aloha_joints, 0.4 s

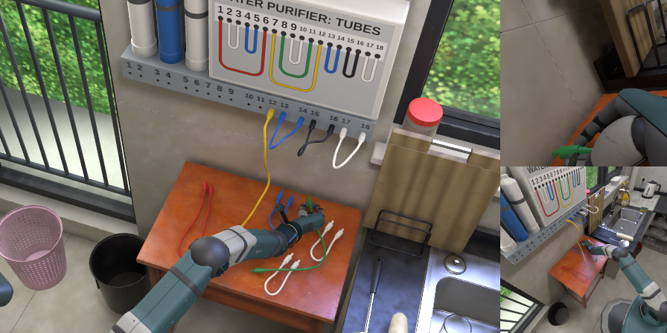R joints 19 65 73 -28 76, 837 -222 27, 85 33 -42, 35 -94 -3, 2, tips 16 35 124, 16 60 126, 6 44 66. Torso joints 513. Base. Camera -333 -455 1649, 59 22 -78, 40 -91 4
[0.323, 1.138, 1.281, -0.492, 1.325, 0.02, 0.016, 0.035, 0.124, 0.016, 0.060, 0.126, 0.006, 0.044, 0.066, 0.513, 0.000, 0.000, 0.000]

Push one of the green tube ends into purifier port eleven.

[0.324, 1.124, 1.289, -0.485, 1.324, 0.01, 0.016, 0.042, 0.122, 0.017, 0.052, 0.124, 0.006, 0.045, 0.063, 0.513, 0.000, 0.000, 0.000]
